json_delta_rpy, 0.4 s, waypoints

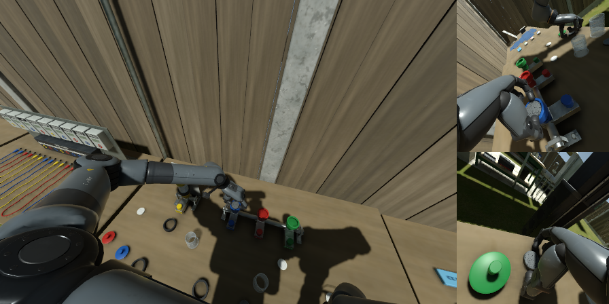R 148 -244 0, -1 1 -100, -84 54 1, 30, tips 17 15 108, 27 78 109, 6 44 75, -13 40 67. L 477 93 102, -1 -3 -100, -3 100 -3, 18, tips 18 -22 108, 26 -69 110, 6 -44 69, -13 -41 61. Base. Camera 129 24 776, 70 21 -68, 29 -96 0

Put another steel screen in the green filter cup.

{"right": {"rotation": {"roll": 0.1, "pitch": 0.1, "yaw": 0.0}, "grip": 0.23, "thumb": {"thumb_x": 0.0, "thumb_y": 4.9, "thumb_z": 0.0}, "index": {"index_x": 0.0, "index_y": -5.0, "index_z": 0.0}, "middle": {"middle_x": 0.0, "middle_y": 0.0, "middle_z": 0.3}, "ring": {"ring_x": 0.0, "ring_y": 0.2, "ring_z": -0.6}}, "left": {"position": {"x": 0.4, "y": -0.7, "z": -0.9}, "rotation": {"roll": -0.4, "pitch": -0.1, "yaw": -0.2}, "grip": 0.18, "middle": {"middle_x": 0.0, "middle_y": 0.0, "middle_z": 0.1}, "ring": {"ring_x": 0.1, "ring_y": -0.1, "ring_z": -0.1}}}
